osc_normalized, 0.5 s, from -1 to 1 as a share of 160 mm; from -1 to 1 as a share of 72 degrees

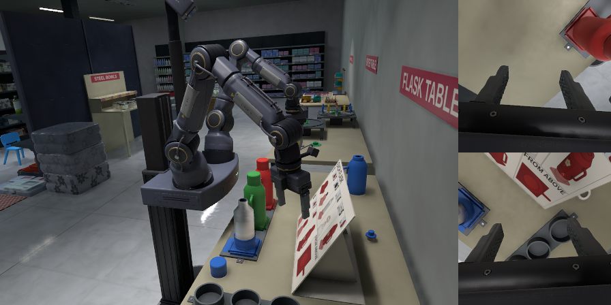R 475 -359 271, 8 10 -99, 77 -63 0, 84. L 402 245 306, 0 0 -100, -82 -57 0, 67. Base. Camera 566 -1139 690, -31 90 -30, 95 31 -6

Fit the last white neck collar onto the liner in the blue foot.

[0.554, -0.429, -0.179, 0.038, -0.019, 0.140, -0.53, 0.001, -0.002, 0.000, 0.000, 0.000, 0.000, -0.22, 0.000, 0.000, 0.000]
